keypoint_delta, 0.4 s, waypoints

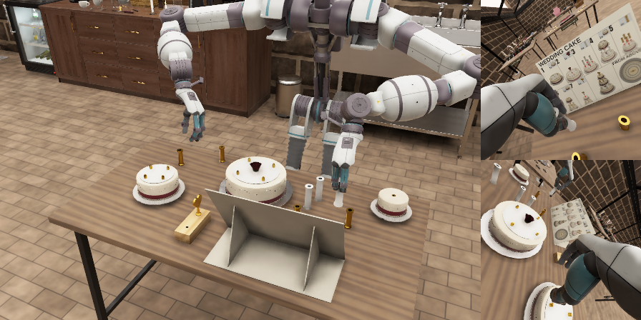R -205 753 1493, -22 96 -16, 56 -1 -83, 62, tips 21 17 153, 30 98 154, 6 99 155. L 311 771 1153, 0 100 -1, 28 1 96, 11, tips 21 -41 153, 29 -69 154, 6 -75 154. Base. Camera 1750, -1 51 86, 100 1 0

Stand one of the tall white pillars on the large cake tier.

R500500500498501504503501496t500500500i500500500 L424483593497499494501500515t501489497i500506498m500506498 B500500500
